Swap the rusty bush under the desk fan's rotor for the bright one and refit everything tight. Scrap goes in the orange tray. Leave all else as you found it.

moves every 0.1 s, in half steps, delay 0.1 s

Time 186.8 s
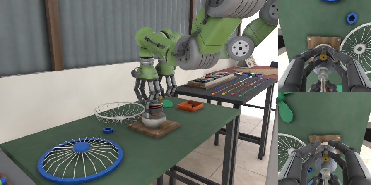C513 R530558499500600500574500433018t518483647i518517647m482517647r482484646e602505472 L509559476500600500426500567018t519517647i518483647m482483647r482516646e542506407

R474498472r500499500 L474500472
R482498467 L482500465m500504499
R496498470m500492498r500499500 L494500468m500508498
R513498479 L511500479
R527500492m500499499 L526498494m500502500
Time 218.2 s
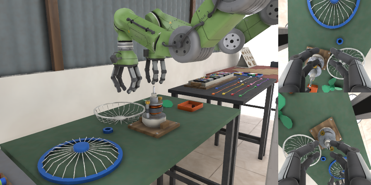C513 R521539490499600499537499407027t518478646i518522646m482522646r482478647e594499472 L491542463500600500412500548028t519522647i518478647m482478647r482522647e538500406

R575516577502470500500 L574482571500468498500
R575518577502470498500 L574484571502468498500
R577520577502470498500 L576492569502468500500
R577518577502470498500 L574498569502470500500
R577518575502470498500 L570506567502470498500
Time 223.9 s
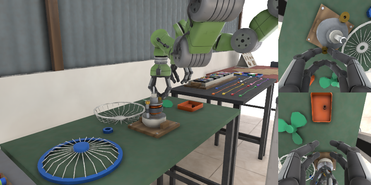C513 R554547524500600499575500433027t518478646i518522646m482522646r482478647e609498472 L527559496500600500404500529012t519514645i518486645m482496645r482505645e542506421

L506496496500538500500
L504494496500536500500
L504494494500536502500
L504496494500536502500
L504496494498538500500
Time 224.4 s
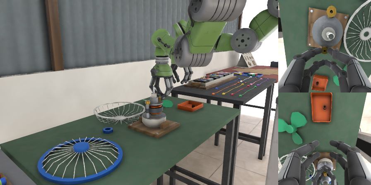C513 R554547525500600499575500433027t518478646i518522646m482522646r482478647e609498472 L528559496500600501420500560012t519513645i518486645m482496645r482505645e543505420

L504494494498538500500
L504496494500538502500
L502496494502538502500
L503494492500538500500
L502494494500536500500
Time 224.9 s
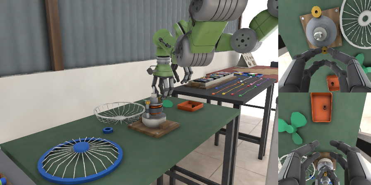C513 R554547525500600499575500433027t518478646i518522646m482522646r482478647e609498472 L529560495500600500445500584012t519513645i518486645m482496645r482505645e543505419

L502496494500536502500
L503496492500538502500
L501496492500538502500t499474486i500539475m500537473r500464473
L501496492500538500500t500491496i500515494m500514493r500486493
L500496494500536500500t500501500i500500501m500500501r500500501
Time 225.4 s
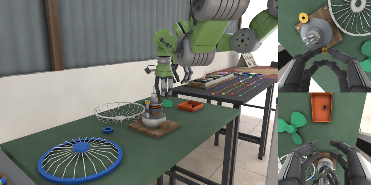C513 R554547525500600499575500433027t518478646i518522646m482522646r482478647e609498472 L530560493500600500476500597012t520513645i518486645m482496645r482505645e544505418

L500496496500522500500i500499500m500499500r500501500
L500498496500508502500t499502500i500500499m500499499r500501499
Lt500502500i500500499m500499499r500501499
L500500498t500506500i500496499m500494500r500506500
Lt499508501i500494500m500486501r500512501
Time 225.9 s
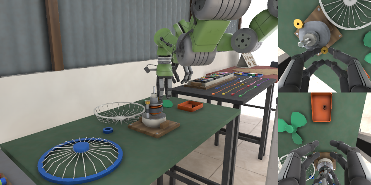C513 R554547525500600499575500433027t518478646i518522646m482522646r482478647e609498472 L530559493500600500493500600019t520516645i518482646m482494645r482508646e544504417

Lt499506501i500494500m500486501r500512501
L502500496t499502501i500498500
L502502496t499499500i500501500r500504500
Lt500498500
Lm500499500r500501500
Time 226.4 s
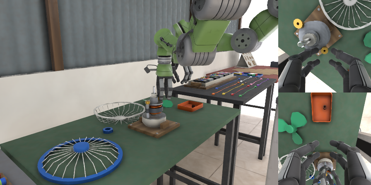C513 R554547525500600499575500433027t518478646i518522646m482522646r482478647e609498472 L530559493500600500492500600030t519523646i518477646m482479646r482521647e544504417

hold
hold
L500498502500472500500
L500498506502444500500
L498500506502434500500
L496500506500434500500
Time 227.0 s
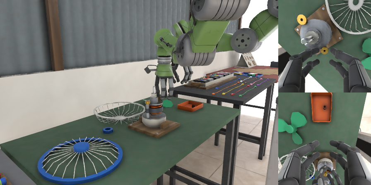C513 R554547525500600499575500433027t518478646i518522646m482522646r482478647e609498472 L530559494500600500467500594028t519522646i518478646m482478647r482522646e544505418

L495498508500434500500
L496498506500432500500
L494498506500432500500
L492500503500432498500
L492498503502434500500
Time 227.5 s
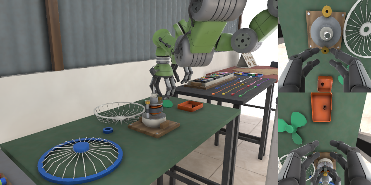C513 R554547525500600499575500433027t518478646i518522646m482522646r482478647e609498472 L528559496500600500421500561028t519522646i518478646m482478647r482522646e543505420

L492500501500434500500t500499500i500502500m500503500r500497500
L490498501500432500500t500496500i500504500m500505500r500495500
L490498499500438500500
L494498498500462500500t500497500i500504500m500505500r500495500
L498500498500486500500t500496500i500504500m500505500r500495500
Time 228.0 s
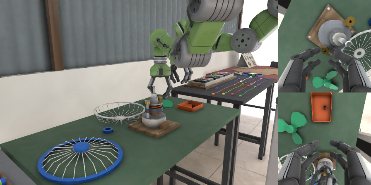C513 R554547525500600499575500433027t518478646i518522646m482522646r482478647e609498472 L526559497500600500400500504022t519518646i518481646m482482647r482518647e542506422

Li500504500m500505500r500495500
Lt500502500i500501500m500505500r500495500
Li500499500m500505500r500495500
Lm500505500r500495500
Lm500505500r500495500
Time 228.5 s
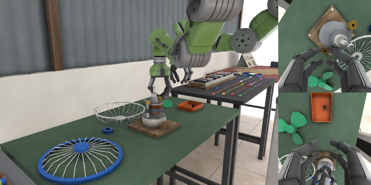C513 R554547524500600499575500433027t518478646i518522646m482522646r482478647e609498472 L525559497500600500400500498020t519519646i518483647m482489647r482511647e542506422

L500498498m500505500r500495500
Lt500493498i500511496m500510495r500490495
Lt500478490i500532484m500529481r500471481
Lt500500501i500499501m500502500r500498500
Lt500488496i500519492m500520490r500480490
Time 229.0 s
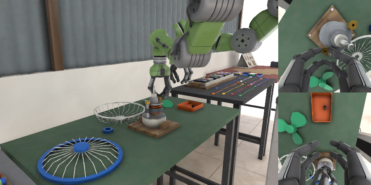C513 R554547525500600499575500433027t518478646i518522646m482522646r482478647e609498472 L525560497500600500400500498015t519516645i518486646m482495646r482505646e542506422

Lt499475487i500536478m500536474r500464474
Lt499477488i500534480m500534476r500466476
Lt500483492i500526487m500527484r500473484
Lt500480491i500530485m500531481r500469481
Lt500484493i500525488m500526485r500474485
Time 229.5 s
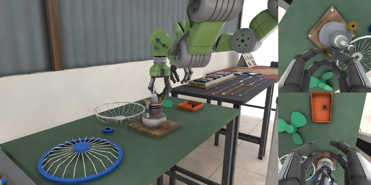C513 R554547524500600500575500433027t518478646i518522646m482522646r482478647e609498472 L525560496500600500400500498013t519515645i518486646m482495646r482505646e542506422

Lt500494498i500509497m500510496r500490496
Lt499500500i500500499m500500499r500500499
Lt500501500i500499500m500499500r500501500
Lt500501499i500499499m500499499r500501499
Lt500502499i500499499m500498499r500502499
Lt500506500i500495500m500494500r500506500
Lt500508500i500493500m500487500r500513500
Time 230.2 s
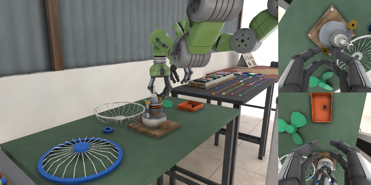C513 R554547525500600499575500433027t518478646i518522646m482522646r482478647e609498472 L525559497500600500400500498019t519518645i518483646m482492646r482507646e542506422

Lt500505501i500495501m500487501r500513501
Lt500501501i500498501
Lt500498501
Lt500497500i500501500r500502500
Lt500498500
